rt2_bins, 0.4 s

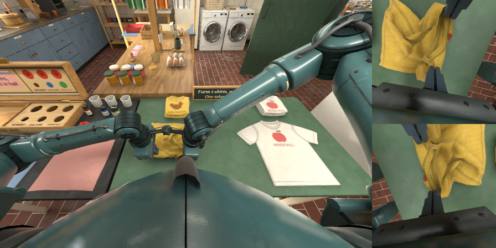R 343 -2 98, 15 14 -98, 99 0 16, 2. L 346 123 95, 15 -13 -98, -99 -2 -15, 3. Base. Head 0 50. Camera 106 0 551, 64 0 -77, 0 -100 0

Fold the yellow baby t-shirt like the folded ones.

0 102 123 102 127 123 128 255 100 124 101 130 122 128 255 128 128 128 128 128
